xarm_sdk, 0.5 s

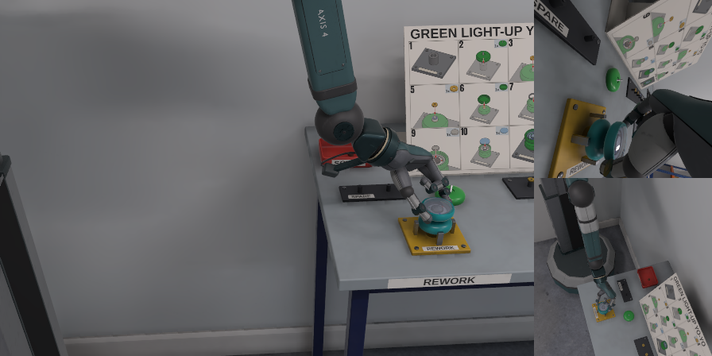R 672 -72 63, 40 -53 -74, 81 59 1, 33, tips 14 13 124, 15 79 125, 6 44 71. Camera 263 -808 627, 14 83 -53, 98 -17 -2
arm.set_servo_cartesian([672.4, -71.9, 62.6, 179.1, 41.9, 125.7])
arm.set_gripper_position(295)
arm.move_thumb(14.2, 12.9, 124.2)
arm.move_index(14.9, 78.8, 125.1)
arm.move_middle(6.5, 43.6, 71.2)

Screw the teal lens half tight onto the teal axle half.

arm.set_servo_cartesian([673.8, -75.0, 64.5, 179.6, -0.9, 80.2])
arm.set_gripper_position(164)
arm.move_thumb(15.7, 26.9, 123.2)
arm.move_index(16.0, 64.3, 123.3)
arm.move_middle(6.5, 43.7, 66.1)
